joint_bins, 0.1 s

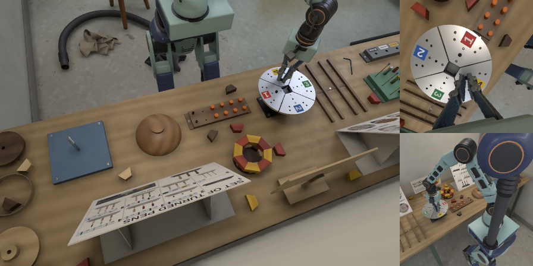R joints -35 26 -2 112 1 42 77, 403 246 943, 0 -1 -100, -70 -71 1, 8. Torso joints 377. Base. Camera 855 -318 1662, -40 22 -89, 34 94 8

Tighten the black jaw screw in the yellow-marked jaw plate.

121 128 120 128 132 128 157 0 128 128 128 128
